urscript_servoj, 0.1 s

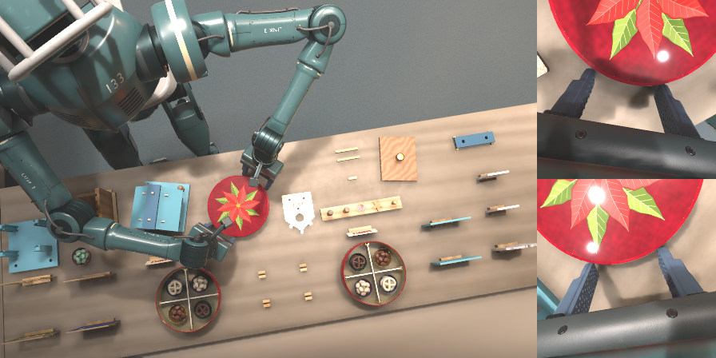R joints 62 -8 -75 56 -105 82 -71, 442 135 29, -21 25 -95, 77 64 0, 70. L joints 52 84 -87 129 -115 48 -2, 320 286 27, 19 -26 -95, -78 -62 1, 70. Torso joints 408. Base. Camera 556 249 1182, -19 6 -98, 32 95 0
servoj([1.0800, -0.1360, -1.3075, 0.9710, -1.8397, 1.4367, -1.2402]) # right
rq_move(93) # right
servoj([0.9091, 1.4690, -1.5119, 2.2477, -2.0036, 0.8304, -0.0390]) # left
rq_move(93) # left
set_torso([0.408])
set_base([0.000, 0.000, 0.0000])

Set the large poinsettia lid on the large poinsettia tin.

servoj([1.0917, -0.0873, -1.2729, 1.0745, -1.8269, 1.4631, -1.1466]) # right
servoj([0.9668, 1.4527, -1.4592, 2.2438, -1.8926, 0.8948, -0.1281]) # left
set_base([0.000, 0.000, 0.0001])
